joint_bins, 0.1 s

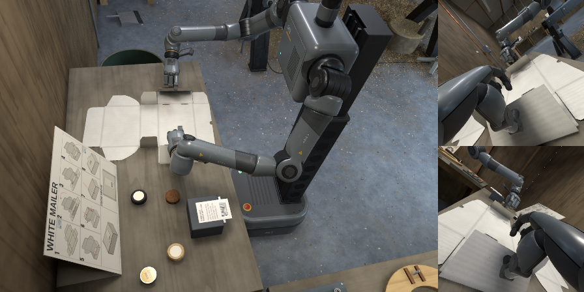R joints 17 39 -12 85 102 -75 -78, 536 -190 63, 5 45 -89, 11 89 45, 25, tips 18 17 110, 26 74 109, 6 44 75, -13 41 67. L joints 16 28 -12 90 90 -75 -71, 533 119 61, 4 -44 -89, -11 89 -45, 26, tips 19 -17 110, 26 -74 109, 6 -44 75, -13 -40 66. Torso joints 709. Base. Camera 580 927 1105, -16 -59 -79, -99 13 10

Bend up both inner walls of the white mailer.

128 125 129 124 131 128 123 72 128 128 128 128 128 128 128 128 128 128 128 128 128 125 129 123 132 128 123 71 128 128 128 128 128 128 128 128 128 128 128 128 128 128 128 128
